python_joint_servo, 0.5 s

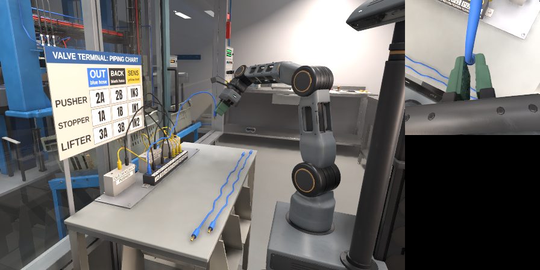R joints 40 4 91 36 76 -80, 459 -190 225, 49 34 -80, 57 -82 0, 11. Torso joints 298. Base. Camera 139 861 408, 34 -90 -26, -93 -36 1
arm.servo_j([0.691, 0.075, 1.589, 0.633, 1.330, -1.401])
arm.gripper.move(0.011)
torso.move(0.298)
base.move(0.000, 0.000, 0.000)

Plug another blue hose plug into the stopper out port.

arm.servo_j([0.335, 0.028, 1.587, 0.475, 1.074, -0.871])
arm.gripper.move(0.000)
